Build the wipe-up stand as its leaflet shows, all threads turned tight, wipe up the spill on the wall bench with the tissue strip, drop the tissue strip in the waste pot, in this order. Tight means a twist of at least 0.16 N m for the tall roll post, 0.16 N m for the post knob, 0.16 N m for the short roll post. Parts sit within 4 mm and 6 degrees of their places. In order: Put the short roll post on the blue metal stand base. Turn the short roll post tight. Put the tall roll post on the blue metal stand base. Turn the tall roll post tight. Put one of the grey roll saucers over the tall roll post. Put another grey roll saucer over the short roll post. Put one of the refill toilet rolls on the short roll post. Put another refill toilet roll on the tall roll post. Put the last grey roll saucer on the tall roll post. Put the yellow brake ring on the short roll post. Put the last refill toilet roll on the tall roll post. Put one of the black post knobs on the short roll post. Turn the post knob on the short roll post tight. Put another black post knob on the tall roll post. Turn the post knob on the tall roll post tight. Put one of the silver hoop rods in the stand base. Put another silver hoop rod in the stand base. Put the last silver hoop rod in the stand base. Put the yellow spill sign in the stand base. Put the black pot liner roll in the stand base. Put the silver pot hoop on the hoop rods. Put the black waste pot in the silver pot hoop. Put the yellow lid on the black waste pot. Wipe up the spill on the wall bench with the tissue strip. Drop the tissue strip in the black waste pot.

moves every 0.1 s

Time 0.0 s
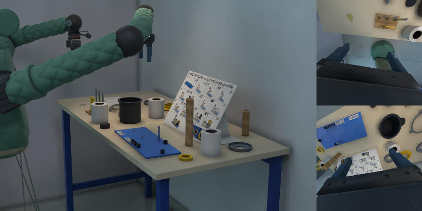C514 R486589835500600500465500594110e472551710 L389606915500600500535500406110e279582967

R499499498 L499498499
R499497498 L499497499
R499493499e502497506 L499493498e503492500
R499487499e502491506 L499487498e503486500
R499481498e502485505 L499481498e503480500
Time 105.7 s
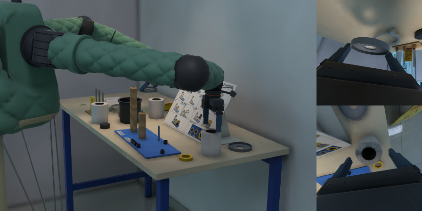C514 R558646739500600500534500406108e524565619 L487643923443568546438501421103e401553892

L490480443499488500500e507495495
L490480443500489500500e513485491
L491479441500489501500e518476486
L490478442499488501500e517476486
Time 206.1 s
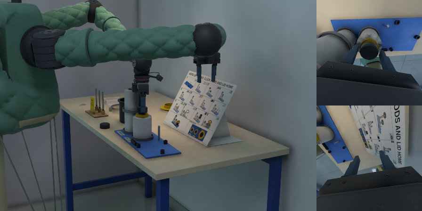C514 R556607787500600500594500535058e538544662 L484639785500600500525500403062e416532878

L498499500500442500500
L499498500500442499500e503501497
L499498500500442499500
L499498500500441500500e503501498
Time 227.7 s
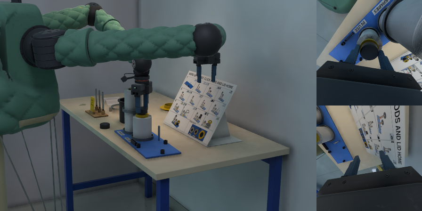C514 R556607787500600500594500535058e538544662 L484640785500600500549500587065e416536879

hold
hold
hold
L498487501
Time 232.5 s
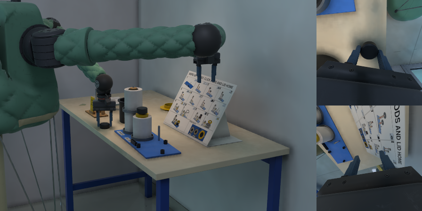C514 R556607787500600500594500535058e538545661 L436672834499600500400499491049e355557910

L499498500500500499490
L499499500500500500490
L499499500500500500490
hold
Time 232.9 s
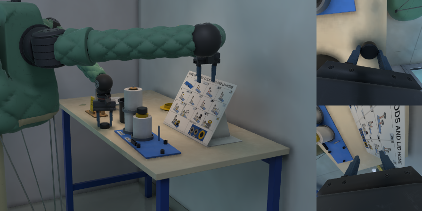C514 R556607787500600500594500535058e538545661 L436672835500600500400500491049e355557911

hold
hold
hold
L499487499
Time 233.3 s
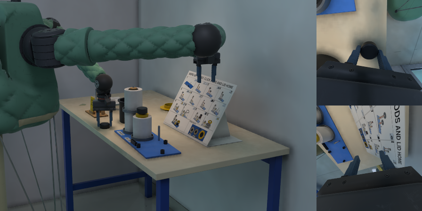C514 R556607787500600500594500535058e538545661 L436672835500600500400500491049e355557911

L499474499500499500500
L499460500500497500500
L499451500500496500500e491474501
L499444500500496500500e490470500
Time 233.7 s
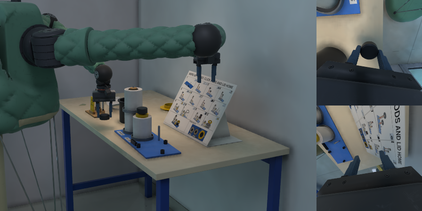C514 R556607787500600500594500535058e538545661 L436658835500600500401500488049e351550911

L499442499500495501500e491470499
L501442498500495501500e492471499
L505442496500495500500e497471497
L513445491500495500500e509473495
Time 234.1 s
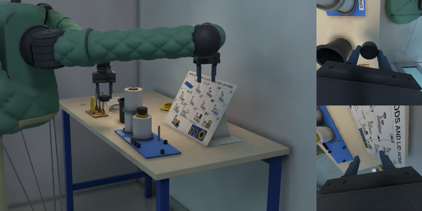C514 R556606787500600500594500535058e538545661 L437634834500600500402500481049e346537910

L522450485500495500500e523475492
L531457479500496500500e537478489
L537464475500496500500e545481486
L541471472500495500500e551485484
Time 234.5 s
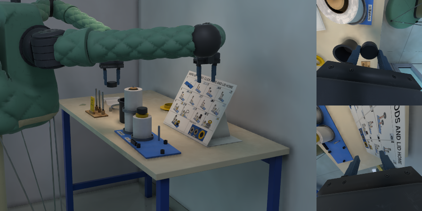C514 R556607787500600500594500535058e538545662 L449616826500600500403500474049e358526906

L543475471500495500500e553487481
L541480473500496500500e550491481
L535486476500496499500e543496482
L528493481500497499500e535501486
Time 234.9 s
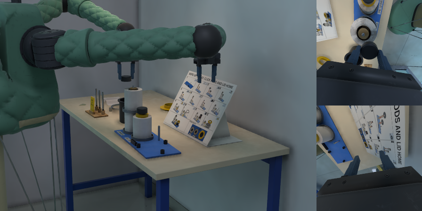C514 R556607787500600500594500535058e538545662 L466608815499600501405500468049e378520899

L520501486499497499500e528505489
L511505491e518507494
L505506496e512507496
L501504498e508508498
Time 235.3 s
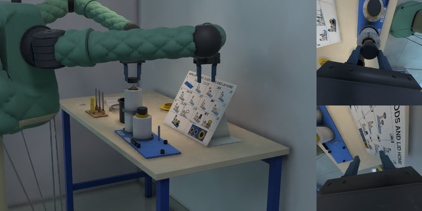C514 R556607787500600500594500535058e538545662 L473610811500600500406500466049e385521895

Le506507499
hold
hold
hold
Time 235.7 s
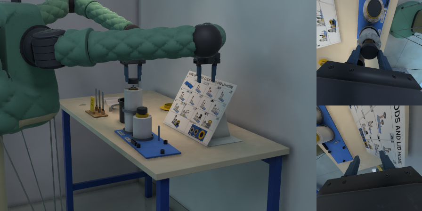C514 R556607787500600500594500535058e538545661 L473610810500600500406500466049e386521895

hold
hold
hold
hold
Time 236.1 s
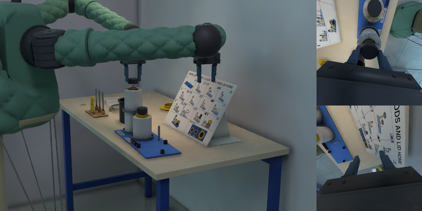C514 R556607787500600500594500535058e538545662 L473610811500600500406500466049e386521895

L499500500
L499503500
L499505500
L499506501
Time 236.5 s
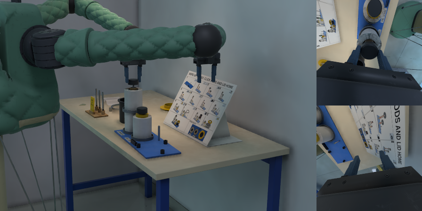C514 R556607787500600500594500535058e538545662 L473612811500600500406500466049e386522896

L499507500
L498507500
L498504500
hold
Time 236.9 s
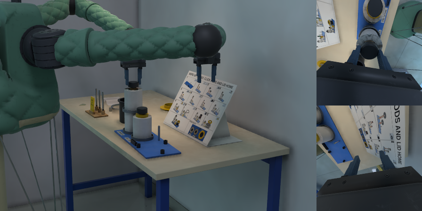C514 R556607787500600500594500535058e538545662 L473614811500600500406500466049e387524896

hold
hold
L498500500500521500500
L498500500500542500500e504509500
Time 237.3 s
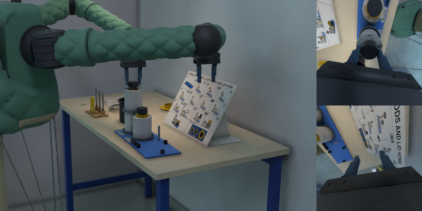C514 R556607787500600500594500535058e538545662 L473614811500600500403500475049e387524896

L498499500500552500500
L498499500500552500500
L498499500500553500500e503511501
L498499500500553500500
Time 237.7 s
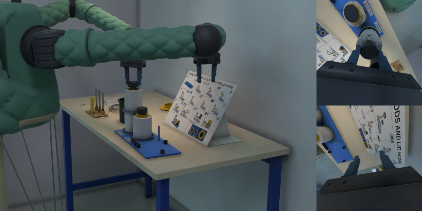C514 R556607787500600500594500535058e538545662 L473614811500600500412500548049e387527897

L498499500500552500500e503511501
L498499501500552500500
L498499500500553500500e503508500
L498499500500552500500
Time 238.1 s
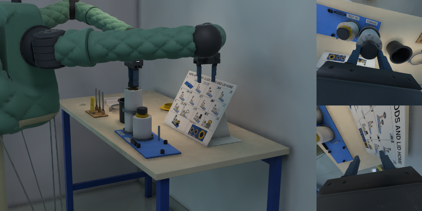C514 R556607787500600500594500535058e538545662 L473614811500600500468500595049e386530897

L498499500500553500500e503508500
L498499501500552500500
L498499500500552500500
L498500500500548500514e504510500
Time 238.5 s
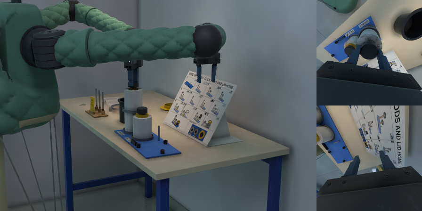C514 R556607787500600500594500535058e538545662 L473614811500600500542500591049e386533898

L498500500500531500500
L498500500500512500500
hold
L499498500
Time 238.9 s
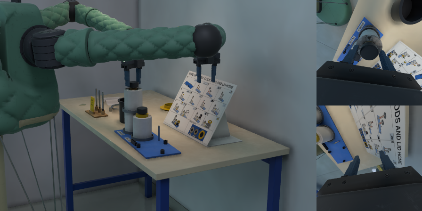C514 R556607787500600500594500535058e538545662 L473615811500600500566500576063e386533898

hold
hold
hold
L499499500500477500500
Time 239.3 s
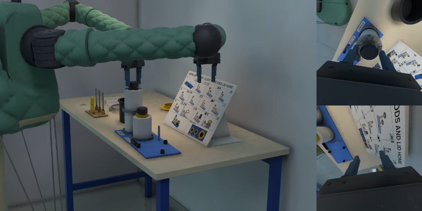C514 R556607787500600500594500535058e538545662 L473615811500600500565500576063e386533898

L499499500500454500500e503497498
L499499500500442500500
L499498500500441500500
L498499500500442500500e504499498
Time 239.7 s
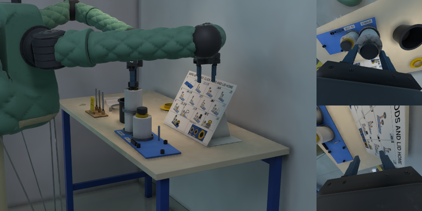C514 R556607787500600500594500535058e538545662 L473615811500600500498500600063e386531898

L498499501500442500500
L498498500501441500500e504494497
L498499500500442500500
L499498500500442500500e504496497
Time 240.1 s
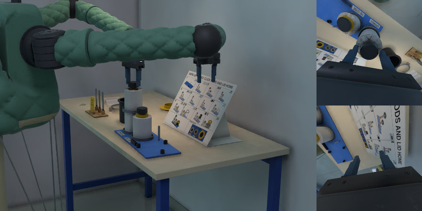C514 R556607787500600500594500535058e538545662 L473615811500600500425500566063e387528897

L498499500500441500500
L499498500501442500500e504493497
L498499500500442500500
L499498500500442499500e504494496
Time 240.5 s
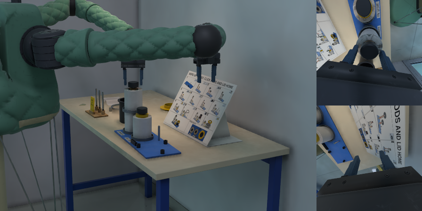C514 R556607787500600500594500535058e538545662 L473615811500600500401500488063e387525896

L498499500500442500500
L499498500500442500500e505495496
L498499500500441500500
L499498500500442500500e504494496
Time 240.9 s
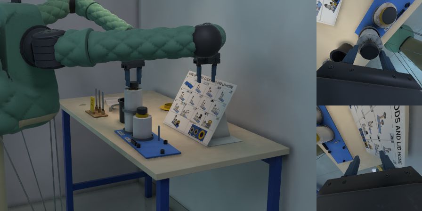C514 R556607787500600500594500535058e538545662 L473615811500600500442500418063e387521895

L498499500500442500500
L499498500501442500500e505494496
L498499500500441500500e505492495
L499498500500442499500
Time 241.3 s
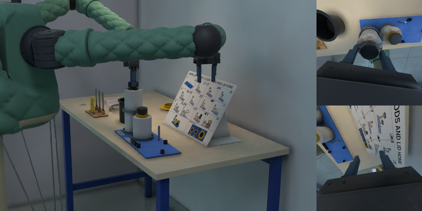C514 R556607787500600500594500535058e538545662 L473615811500600500522500402063e388516893

L498498500500442499500
L498499500500443500500e505494495
L498499500500441500500
L499498500500442500500e505491494
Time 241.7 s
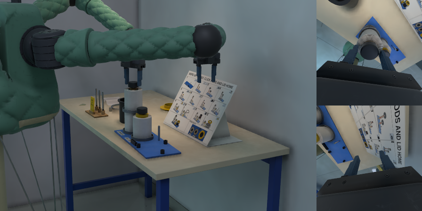C514 R556607787500600500594500535058e538545662 L473615811500600500587500451063e388512891

L499499500500442500500
L499498500500441499500e506490492
L498499500500446499500
L498498501500465500500
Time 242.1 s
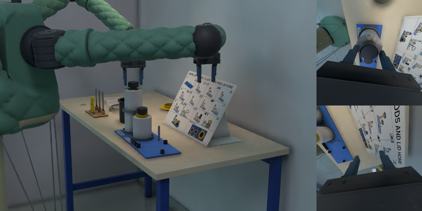C514 R556607787500600500594500535058e538545662 L473615811500600500596500530063e389506888

L498498500500486500500
hold
L499499500500500500460
L499499500500500500460
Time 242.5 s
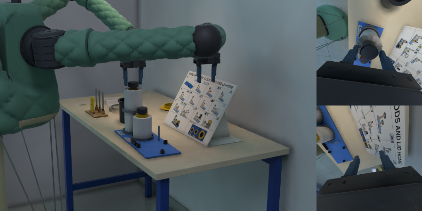C514 R556607787500600500594500535058e538545662 L473615811500600500591500541063e389506888

L499499500500501500460
L498499500500501500460
L498499500500500500490
L498499500500500500490
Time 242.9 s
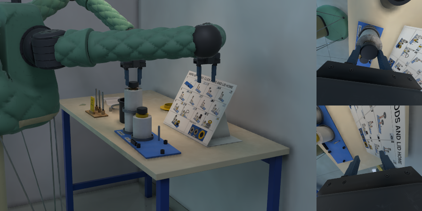C514 R556607787500600500594500535058e538545662 L473615811500600500591500541049e389506888

L498499500500500500490
hold
hold
hold
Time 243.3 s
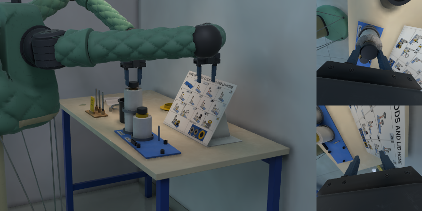C514 R556607787500600500594500535058e538545662 L473615811500600500591500541049e389506888

hold
L499499500500523500500e504510502
L499499500500546500500
L498499500500557500500e503519507
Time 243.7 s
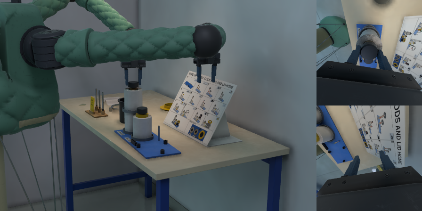C514 R556607787500600500594500535058e538545662 L473615811500600500599500511049e388508889

L498499500500558500500
L498499500500559500500e502517506
L498499500500558500500
L498499500500557501500e503518505
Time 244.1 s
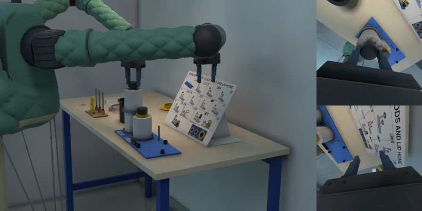C514 R556607787500600500594500535058e538545662 L473615811500600500575500434049e388513892

L498499500500557501500e503517505
L498499500500558501500e503515504
L498499500500559500500
L498499500500558501500e504515503
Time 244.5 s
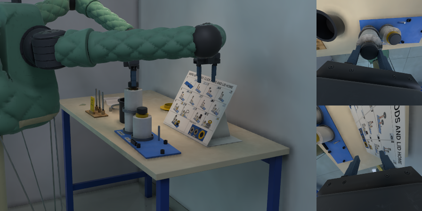C514 R556607787500600500594500535058e538545662 L473615811500600500502500400049e387518894

L498499500500558501500
L498499500500557500500e504514502
L498499501500558500500
L498499501500558500500e503513502
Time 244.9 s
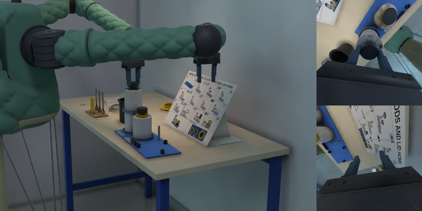C514 R556607787500600500594500535058e538545662 L473615810500600500428500431049e387523895

L498499501500559500500
L498499501500559500500e503511501
L498499501500559500500
L498499501500558500500e504511500
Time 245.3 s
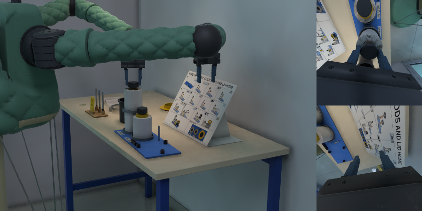C514 R556607787500600500594500535058e538545662 L473615810500600500400500508049e387526896

L498499501500558500500
L498499501501559500500e504509500
L499499501501558500500
L499499501500558500500e504510500
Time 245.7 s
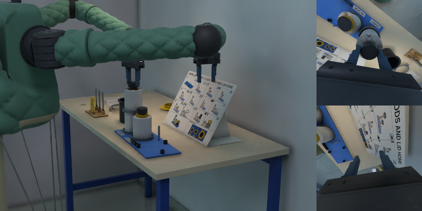C514 R556607787500600500594500535058e538545662 L473615810500600500438500578049e386529897

L499499501500559500500
L499499501501558500500e504509500
L499499501501558500500
L499499500500559500500e504507499
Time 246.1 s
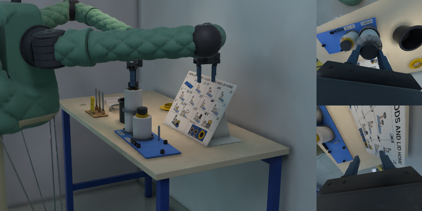C514 R556607787500600500594500535058e538545662 L473615811500600500517500599049e386532898

L499499500500554500513
L499499500501535500500
L499499500501514500500
hold
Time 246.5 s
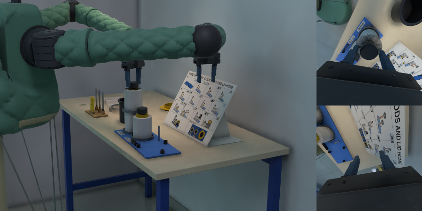C514 R556607787500600500594500535058e538545662 L473615811500600500563500577062e386533898

hold
hold
L498499500500477500500
L498499500500454500500e502498499
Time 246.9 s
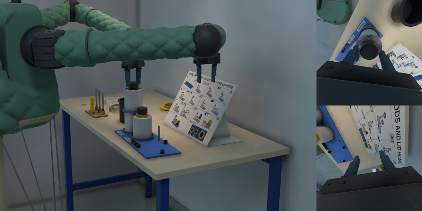C514 R556607787500600500594500535058e538545662 L473615811500600501555500584062e387533898

L498499500500442499500
L499498500500441499500e503497498
L498499500500441500500
L499498500500441500500e504498498
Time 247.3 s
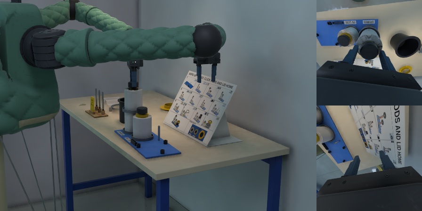C514 R556606787500600500594500535058e538545662 L473615811500600500474500597062e387530897

L498499500500443500500e503497498
L499498500500442499500
L498499500500442500500e503497498
L498499500500442500500
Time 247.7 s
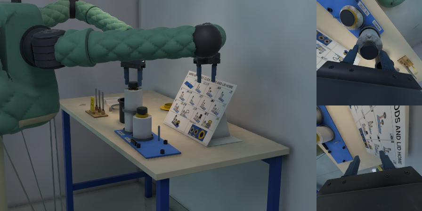C514 R556607787500600500594500535058e538545662 L473615811500600500412500547062e387528897

L499498500500441500500e504495497
L499498500500442500500
L499498501500441500500e504494496
L498499501501442500500
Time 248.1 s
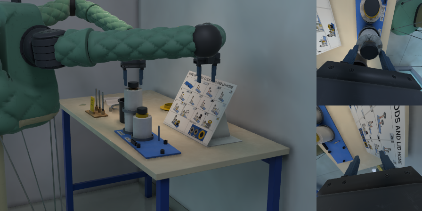C514 R556607787500600500594500535058e538545662 L473615811500600500406500465062e387524896

L498498500501443500500
L498499499500441500500e504496497
L499499500500441499500
L499498500500441499500e504493496
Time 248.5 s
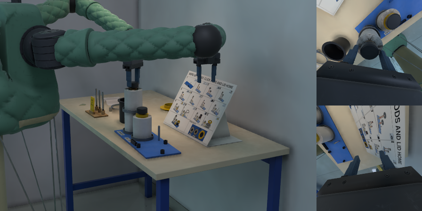C514 R556607787500600500594500535058e538545662 L473615811500600500463500407062e387520894

L498499500500442500500
L498499500500441500500e504493496
L499499500500441500500
L499498500500441499500e504492495
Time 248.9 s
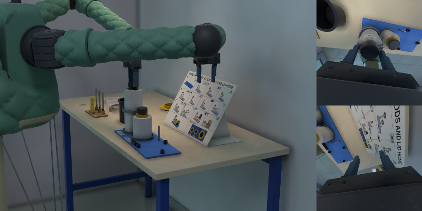C514 R556607787500600500594500535058e538545662 L473615811500600500544500410062e388516893

L498498500500443499500
L498498500500442500500e504491495
L499498500500442500500
L499499500500442500500e506492494
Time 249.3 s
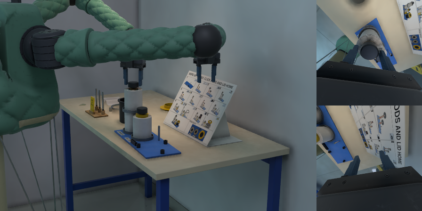C514 R556607787500600500594500535058e538545662 L473615811500600500596500473062e388511890

L498499500500442499500
L498498500500446499500e504491494
L498499500500465500500
hold
